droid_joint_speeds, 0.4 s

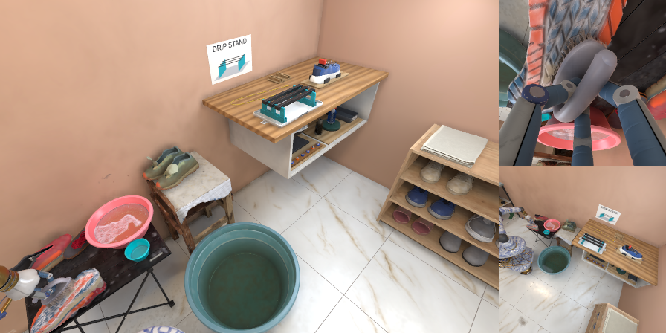R joints -107 64 -60 80 41 59 -8, 277 517 560, 28 -6 -96, 54 83 10, 0, tips 0 -7 145, 5 2 145, -5 2 146. Torso joints 211. Base. Camera 32 -282 1409, 75 15 -64, 16 -99 -5

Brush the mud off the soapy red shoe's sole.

[-0.07, -0.01, -0.06, -0.11, -0.01, 0.15, 0.08, 0.78, 0.000, 0.000, 0.000, 0.000, 0.000, 0.000, 0.000, 0.000, 0.000, -0.003, 0.000, 0.000, 0.000]
